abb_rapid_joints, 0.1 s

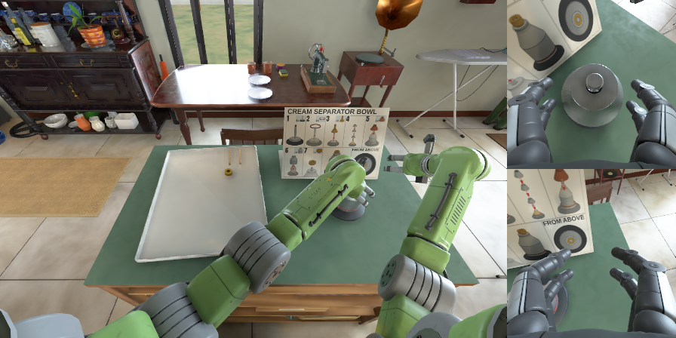R joints 38 3 69 45 45 -91 93, 628 -524 175, 69 -15 -71, -20 -98 0, 59, tips 19 -38 146, 18 38 147, -18 37 147, -18 -38 146. L joints -48 39 39 19 19 -69 109, 582 -355 105, 42 -46 -78, -74 -67 0, 116, tips 19 66 147, 18 -66 147, -18 -66 147, -18 66 146. Torso joints 723. Base. Camera 115 -5 691, 70 0 -72, 0 -100 0
T_ROB_R: MoveAbsJ [37.6,3.4,69.3,45.1,45.3,-91.0,93.4], vmax, fine, tool0;
T_ROB_R: g_MoveTo 59.1;
T_ROB_R: Set_thumb [18.6,-37.6,146.5];
T_ROB_R: Set_index [18.4,37.5,146.8];
T_ROB_R: Set_middle [-18.4,37.4,146.7];
T_ROB_R: Set_ring [-18.4,-37.7,146.5];
T_ROB_L: MoveAbsJ [-47.7,39.2,39.2,19.0,19.0,-68.8,109.0], vmax, fine, tool0;
T_ROB_L: g_MoveTo 116.3;
T_ROB_L: Set_thumb [18.7,66.3,146.6];
T_ROB_L: Set_index [18.4,-65.9,147.1];
T_ROB_L: Set_middle [-18.4,-66.0,147.1];
T_ROB_L: Set_ring [-18.4,66.0,146.4];
Set_torso [723.1];
Set_base [0.0,0.0,0.0];

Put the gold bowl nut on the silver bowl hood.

T_ROB_R: MoveAbsJ [32.5,-0.7,72.7,47.7,43.6,-92.4,97.4], vmax, fine, tool0;
T_ROB_R: g_MoveTo 59.6;
T_ROB_R: Set_thumb [18.6,-37.8,146.5];
T_ROB_R: Set_index [18.4,37.8,146.8];
T_ROB_R: Set_middle [-18.4,37.8,146.7];
T_ROB_R: Set_ring [-18.4,-37.6,146.5];
T_ROB_L: MoveAbsJ [-46.4,32.0,49.9,24.0,23.6,-79.5,111.3], vmax, fine, tool0;
T_ROB_L: g_MoveTo 116.5;
T_ROB_L: Set_thumb [18.8,66.2,146.7];
T_ROB_L: Set_index [18.4,-66.2,147.0];
T_ROB_L: Set_middle [-18.4,-66.2,147.1];
T_ROB_L: Set_ring [-18.4,66.0,147.2];
